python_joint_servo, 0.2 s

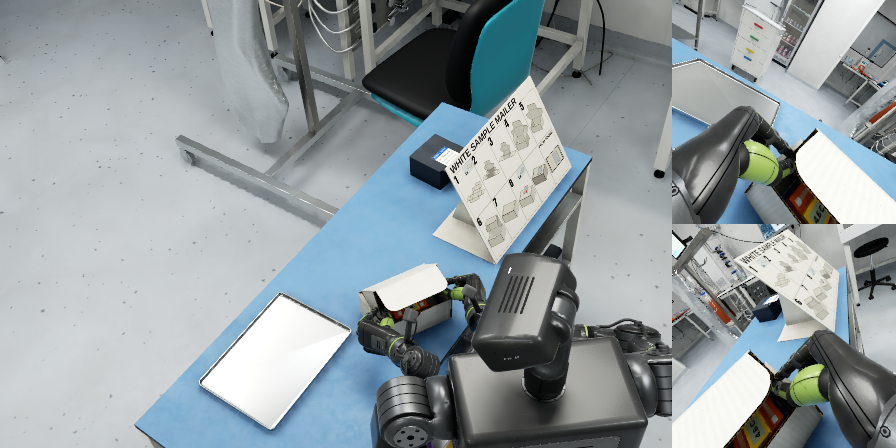R joints 43 14 -79 100 -23 -73 153, 520 83 107, 59 69 -42, 76 -65 0, 0, tips 15 36 125, 17 52 126, 7 45 63, -10 43 56, -22 42 51. L joints -9 14 -19 126 -46 -70 128, 461 245 110, 89 -15 -43, -16 -99 0, 0, tips 16 -35 125, 18 -51 125, 6 -45 63, -11 -43 56, -22 -41 51. Torso joints 454. Base. Camera -628 259 1593, 68 3 -73, -7 -99 -11
right.servo_j([0.742, 0.237, -1.373, 1.745, -0.405, -1.269, 2.662])
right.gripper.move(0.000)
right.move_thumb(0.015, 0.036, 0.125)
right.move_index(0.017, 0.052, 0.126)
right.move_middle(0.007, 0.045, 0.063)
right.move_ring(-0.010, 0.043, 0.056)
right.move_little(-0.022, 0.042, 0.051)
left.servo_j([-0.151, 0.238, -0.335, 2.206, -0.797, -1.215, 2.240])
left.gripper.move(0.000)
left.move_thumb(0.016, -0.035, 0.125)
left.move_index(0.018, -0.051, 0.125)
left.move_middle(0.006, -0.045, 0.063)
left.move_ring(-0.011, -0.043, 0.056)
left.move_little(-0.022, -0.041, 0.051)
torso.move(0.454)
base.move(0.000, 0.000, 0.000)

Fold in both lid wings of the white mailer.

right.servo_j([0.703, 0.244, -1.349, 1.737, -0.424, -1.227, 2.644])
right.move_thumb(0.016, 0.052, 0.121)
right.move_index(0.019, 0.042, 0.123)
right.move_little(-0.021, 0.042, 0.051)
left.servo_j([-0.173, 0.251, -0.331, 2.191, -0.804, -1.179, 2.272])
left.move_thumb(0.016, -0.048, 0.121)
left.move_index(0.019, -0.040, 0.122)
left.move_ring(-0.011, -0.043, 0.055)
left.move_little(-0.021, -0.041, 0.051)
